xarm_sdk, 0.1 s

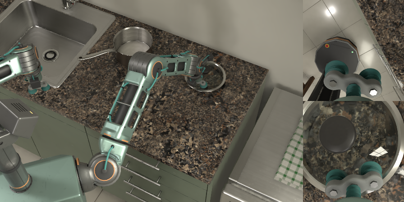R 494 -728 36, 21 -26 -94, -78 -62 0, 0. L 479 -88 260, 0 0 -100, 0 -100 0, 40. Camera -663 -250 1615, 57 -13 -81, -27 -96 -4
right.set_servo_cartesian([494.3, -728.0, 35.9, -179.8, -19.7, -51.5])
right.set_gripper_position(0)
left.set_servo_cartesian([478.8, -87.6, 259.6, -180.0, 0.1, 0.1])
left.set_gripper_position(850)

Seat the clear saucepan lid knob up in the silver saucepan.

right.set_servo_cartesian([500.8, -720.0, 73.2, -179.9, -20.2, -50.0])
left.set_servo_cartesian([478.1, -86.5, 260.0, -180.0, 0.0, 0.1])
